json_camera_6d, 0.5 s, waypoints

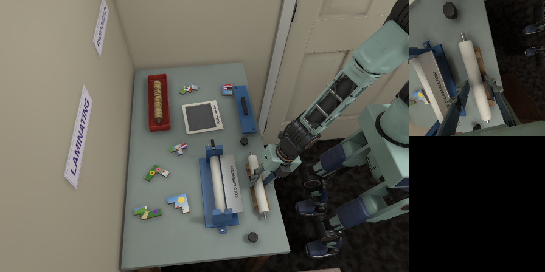R 189 155 972, -26 58 78, 96 8 26, 44. Base. Camera 925, -2 -58 -82
{"arm": {"position": [0.189, 0.155, 0.972], "rotation": [-0.090, -0.814, 0.574, 0.961, 0.079, 0.264], "gripper": 0.044}, "base": [0.000, 0.000, 0.000]}

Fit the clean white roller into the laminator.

{"arm": {"position": [0.189, 0.155, 0.973], "rotation": [-0.090, -0.814, 0.574, 0.961, 0.080, 0.264], "gripper": 0.022}, "base": [0.000, 0.000, 0.000]}
